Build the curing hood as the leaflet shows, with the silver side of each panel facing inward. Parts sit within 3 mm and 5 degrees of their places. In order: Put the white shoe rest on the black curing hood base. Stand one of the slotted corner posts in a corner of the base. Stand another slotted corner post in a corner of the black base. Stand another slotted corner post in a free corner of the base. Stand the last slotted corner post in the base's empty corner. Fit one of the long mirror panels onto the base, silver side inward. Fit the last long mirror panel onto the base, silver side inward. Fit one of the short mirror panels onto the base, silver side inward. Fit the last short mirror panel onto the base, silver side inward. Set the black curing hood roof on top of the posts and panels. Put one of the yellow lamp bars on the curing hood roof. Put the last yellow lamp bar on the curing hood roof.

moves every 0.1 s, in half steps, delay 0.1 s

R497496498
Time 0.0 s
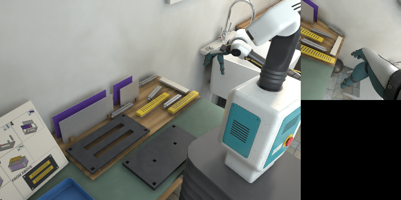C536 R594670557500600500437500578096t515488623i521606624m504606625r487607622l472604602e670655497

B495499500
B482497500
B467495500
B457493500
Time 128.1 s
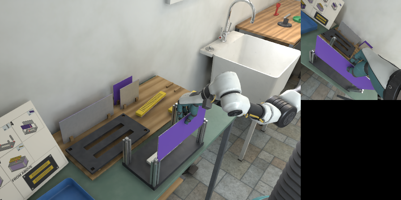C536 R543660439494600500416495554000t515539624i521554626m504553624r487549622l472550610e632653448

hold
R504500500
R503508499
R503520499
R504532498
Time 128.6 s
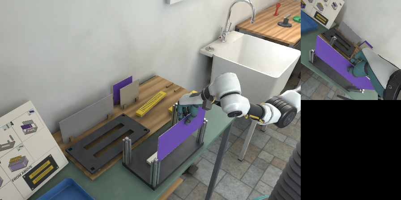C536 R543661439494600500416495554000t515539624i521554626m504553624r487549622l472550610e632654448

R505546499t500512496i499490496m501497498
R503556499
R503562499
R503564499
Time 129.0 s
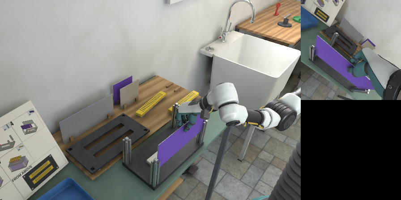C536 R543672439494600500416495554000t515539624i521554626m505552624r487549622l472550610e635659449

R504560500
R504552500
R503538499m500498499
R503524499
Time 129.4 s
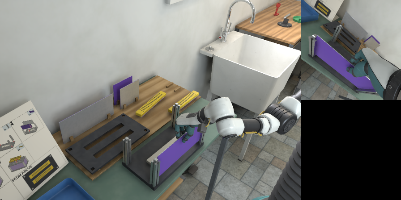C536 R543685439494600500416495554000t515539624i521554626m505552624r487549622l472550610e638665451

R503510499
R503504499
hold
hold
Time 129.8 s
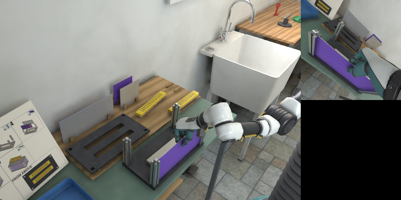C536 R543689439494600500416495554000t515539624i521554626m505552624r487549622l472550610e639666452

Rt500510497i500493498m500499500
Rt500503499i500498499r500499500
Rt500499500i500501500m500501500r500501500l500501500
Rt500497500i499503500m500503500r500503500l500504500
Rt500495500i500505500m500506500r500505500l500505500
Rt500490500i500513500m500511501r500513500l500517500
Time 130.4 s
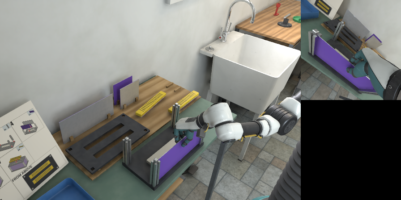C536 R543690439494600500416495554004t515537625i521556626m505554624r487551622l472552610e639666452

Rt500493500i500509500m500508501r501510500l500514500
Ri500505500m499506501r501509500l501510499
Rr501505500
Rr500503500
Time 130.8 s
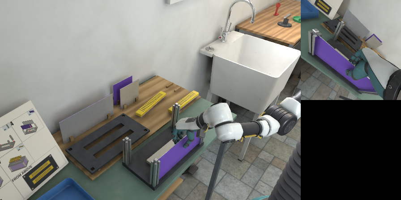C536 R543690439494600500416495554020t515529625i521565626m504563625r488563622l473566609e639666452

hold
hold
R503490499
R503480499
R503466499
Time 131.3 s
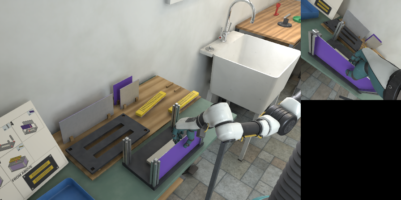C536 R543689439494600500416495554021t515529625i521565626m504564625r487565622l473567609e639666452

R503454499
R503442499
R502436504
R498442520
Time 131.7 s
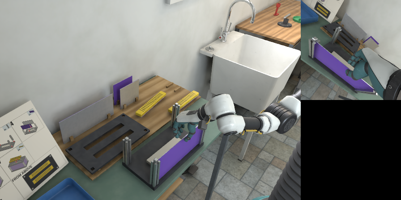C536 R543681439494600500416495554021t515529625i521565626m504564625r487565622l473567609e637663451

R491458539
R481480563501500498500
R478502580
R478514585501502498500
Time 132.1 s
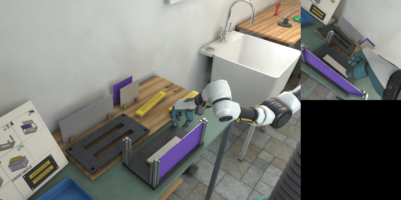C536 R539673449495600501416495554021t515529625i521565626m504564625r487565622l473567609e633660455

R479516576501502498500
R484510555501500498500
R493506535
R500502516
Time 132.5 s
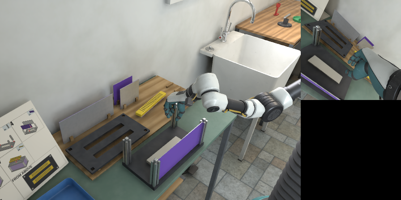C536 R535676464497600501416497555021t515529625i521565626m504564625r487565622l473567609e629661465

R502498504
hold
hold
B501500500
B505499500
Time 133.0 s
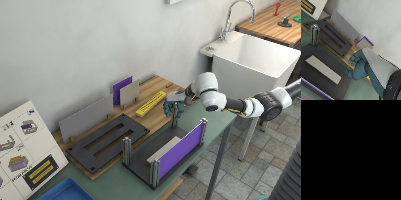C536 R535677465497600501416497555021t515529625i521565626m504564625r487565622l473567609e629662467

B510498500
B515498500
B520497500
B525496499
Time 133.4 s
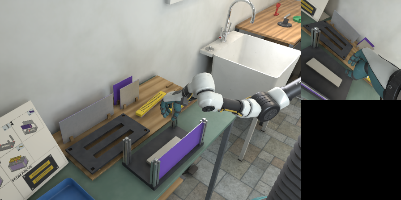C536 R530677464496600501416496555021t515529625i521565626m504564625r487565622l473567609e625661465

B530496499
B534495499
B537494500
B540494500
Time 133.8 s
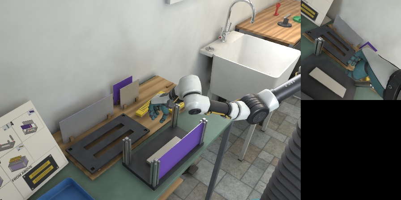C536 R519677460497600501417496555021t515529625i521565626m504564625r487565622l473567609e614661461

B542494499
B545494499
B546493499
B547493500
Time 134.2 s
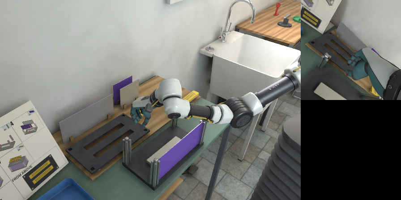C536 R499677453497600501417497555021t515529625i521565626m504564625r487565622l473567609e596661455

B548493500
B548493499
B547493499
B545493499
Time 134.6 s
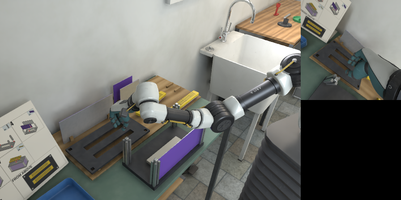C536 R479677446497600501417497555021t515529625i521565626m504564625r487565622l473567609e576662448

B543494499
B541494499
B537494500
B534495500
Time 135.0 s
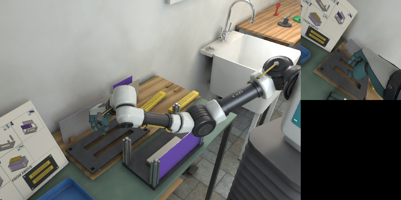C536 R461677440497600501417497556021t515529625i521565626m504564625r487565622l473567609e558662442

B530496500
B526496499
B521497499
B516498500
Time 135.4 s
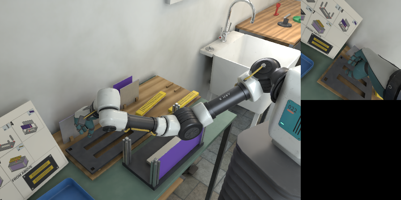C536 R449677436497600501417497556021t515529625i521565626m504564625r487565622l473567609e545662437

B511498500
B506499500
hold
hold
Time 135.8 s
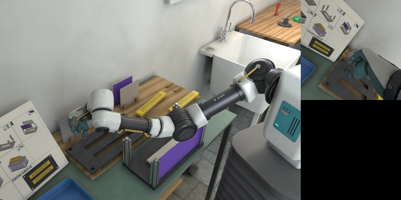C536 R445677435497600501417497556021t515529625i521565626m504564625r487565622l473567609e540662436

hold
hold
hold
R500498512
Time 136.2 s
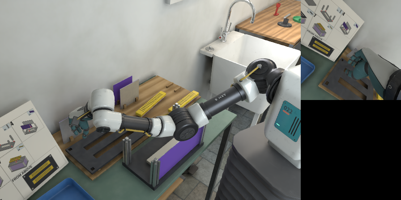C536 R446677435497600501417496556021t515529625i521565626m504564625r487565622l473567609e540662435

R502496529
R500498556
R497498575
R494498592502500501500
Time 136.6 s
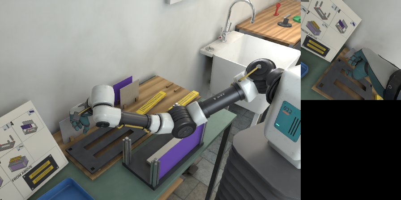C536 R445677443497600501417497556021t515529625i521565626m504564625r487565622l473567609e540663440

R493500603
R493500605
R493500605502500501500
R494498601
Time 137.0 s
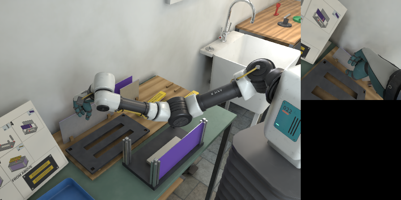C536 R443678466496600502417496555021t515529625i521565626m504564625r487565622l473567609e539663455

R496500597
R497504580501500503500
R498506559
R501504531502500501500
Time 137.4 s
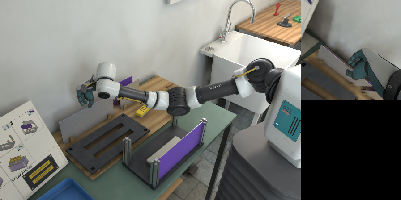C536 R442680485496600503417495555021t515529625i521565626m504564625r487565622l473567609e540662469

R502502513
hold
hold
hold
hold
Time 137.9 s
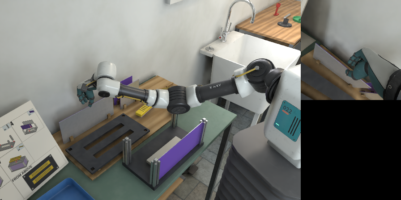C536 R441681488495600503417494555021t515529625i521565626m504564625r487565622l473567609e540661472

hold
R503504499
R503512499
R505524499
R505532499
R503534499
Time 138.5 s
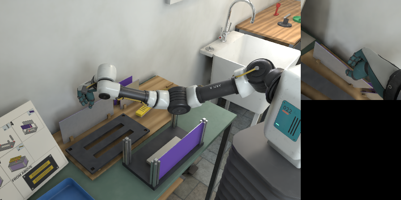C536 R441684488496600503417494555021t515529625i521565626m504564625r487565622l473567609e541663472

R503528499
R503518499
R503508499
hold
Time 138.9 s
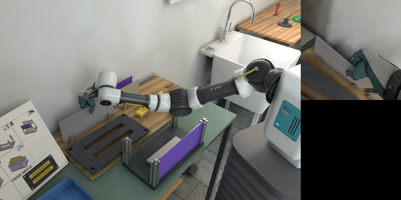C536 R441691488496600503417495555021t515529625i521565626m504564625r487565622l473567609e543665472

hold
hold
Rt500506500i500493500m500495500r500495500l500496500
hold
Ri500493499m500495500r500495500l500496500
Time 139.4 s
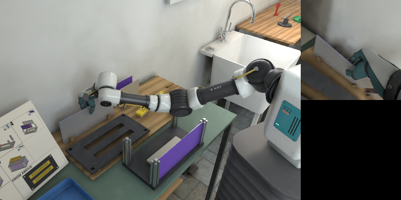C536 R441692488495600503417494555016t515531625i521562626m504562625r487563622l473565609e543665472

Rt500505500i500492499m500495500r500494500l500496500
Rt500505500m500495500r500495500l500496500
Rt500505500i500495500m500495500r500494500l500496500
Rt500501500i500499500m500495500r500494500l500496500
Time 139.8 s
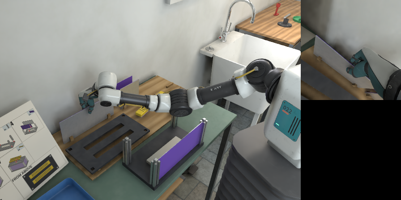C536 R441692488495600503417494555003t515537625i521554626m504556625r487556622l473560609e543665472

R504496500500498500500t500503499i500498499m500499500r500494500l500492500
Rt500509497i499495498m500499499
Rt501514495i499492497m500499498
R503492499t501515494i499491496l500498500
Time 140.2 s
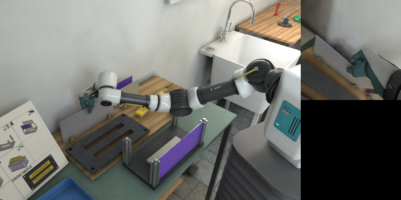C536 R441692488495600503416495555000t515538625i521554626m504553625r487550622l472552609e543665473

R504484498t501514495i499490496m500498499r501496498l500498500
R504472498
R504458498
R507444492r500497499
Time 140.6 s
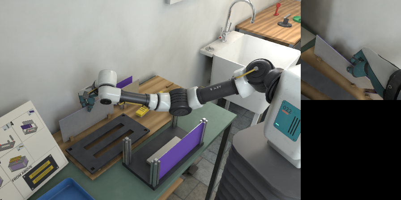C536 R441689488496600503416495555000t515539624i520554625m504553624r488549622l472550609e542665473

R511432481
R519428467500498500500
R525424450
R531420439500496500500
